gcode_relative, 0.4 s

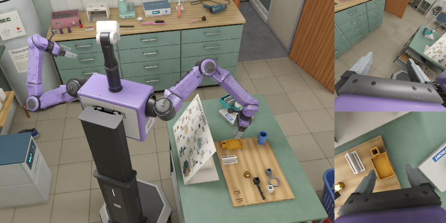R 331 -576 97, -7 24 -97, 95 30 0, 82. L 316 452 419, 61 -50 -62, -57 -82 10, 94. Base. Camera -881 -658 1419, 65 28 -70, 36 -93 -3

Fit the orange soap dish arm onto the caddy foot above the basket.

T1 G91 G1 X-22.9 Y0.6 Z-9.9 A-3.1 B-0.9 C7.3 S82.4
